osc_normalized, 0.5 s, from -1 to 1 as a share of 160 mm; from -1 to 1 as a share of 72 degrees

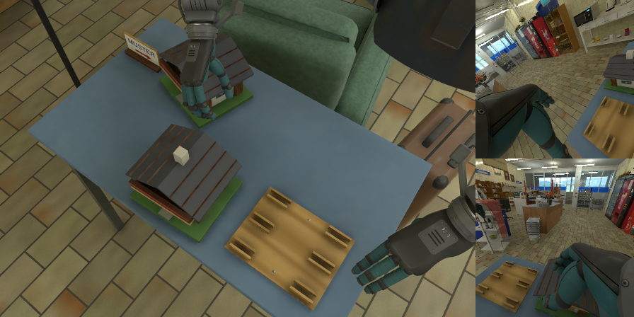R 457 -332 256, 1 52 -86, 100 2 2, 52, tips 15 14 125, 21 80 126, 4 81 125, -13 81 122. L 577 103 307, 3 -8 -100, -90 44 -6, 96, tips 15 12 123, 21 -106 124, 4 -106 125, -13 -107 122. Base. Camera 878 12 960, -41 -28 -87, -58 82 1

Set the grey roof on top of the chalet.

[-0.058, 0.015, 0.008, 0.000, 0.000, 0.000, -0.08, 0.000, 0.000, 0.000, 0.000, 0.000, 0.000, 0.000, 0.000, 0.000, 0.000, 0.000, 0.000, 0.000, 0.000, 0.000, 0.000, 0.000, 0.000, -1.00, 0.000, 0.000, 0.000, 0.000, 0.000, 0.000, 0.000, 0.000, 0.000, 0.000, 0.000, 0.000, 0.000, 0.000, 0.000]
